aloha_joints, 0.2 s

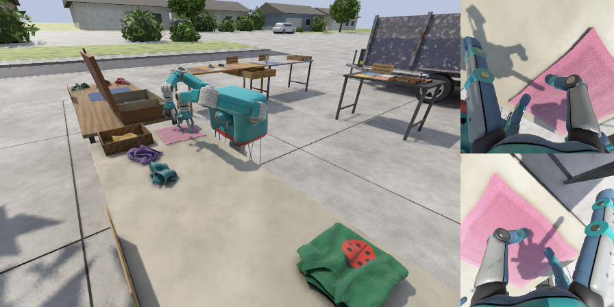R joints 113 96 -102 129 -73 78 56, 361 -349 84, 0 0 -100, -100 9 0, 37, tips 0 -25 123, 96 0 108, 0 25 123, -96 0 108. L joints 118 19 -85 89 -67 78 87, 366 -74 89, -1 0 -100, 100 -8 -1, 37, tips 0 25 123, 94 0 110, 0 -25 123, -96 0 108. Torso joints 299. Base. Camera 892 1174 640, -50 -72 -49, -82 58 -1
[2.065, 0.328, -1.486, 1.561, -1.172, 1.368, 1.519, 0.29, 0.000, 0.025, 0.123, 0.094, 0.000, 0.110, 0.000, -0.025, 0.123, -0.096, 0.000, 0.108, 1.980, 1.670, -1.788, 2.251, -1.282, 1.363, 0.978, 0.29, 0.000, -0.025, 0.123, 0.096, 0.000, 0.108, 0.000, 0.025, 0.123, -0.096, 0.000, 0.108, 0.299, 0.000, 0.000, 0.000]

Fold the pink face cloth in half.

[2.058, 0.244, -1.500, 1.497, -1.194, 1.342, 1.533, 0.29, 0.000, 0.025, 0.123, 0.096, 0.000, 0.108, 0.000, -0.026, 0.123, -0.096, 0.000, 0.108, 1.924, 1.685, -1.809, 2.308, -1.348, 1.306, 1.008, 0.29, 0.000, -0.025, 0.123, 0.096, 0.000, 0.108, 0.000, 0.025, 0.123, -0.097, 0.000, 0.108, 0.299, 0.000, 0.000, 0.000]
